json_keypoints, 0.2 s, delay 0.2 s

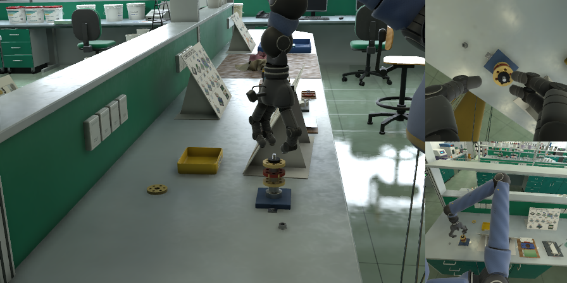R 587 -3 158, 0 1 -100, 37 -93 -1, 54, tips 0 -39 163, 15 38 165, -15 38 165. Camera 898 1279 590, -11 -95 -30, -99 12 -3
{"arm": {"points": [586.8, -4.1, 277.7, 573.5, 31.4, 157.9, 600.7, -37.8, 157.4], "thumb": [0.0, -38.9, 162.6], "index": [15.2, 37.9, 165.3], "middle": [-15.2, 38.1, 164.9]}}

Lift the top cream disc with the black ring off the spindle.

{"arm": {"points": [585.3, -22.4, 265.6, 571.9, 12.5, 145.7, 597.3, -57.5, 145.6], "thumb": [0.0, -39.0, 162.6], "index": [15.2, 38.0, 164.6], "middle": [-15.2, 38.4, 164.9]}}
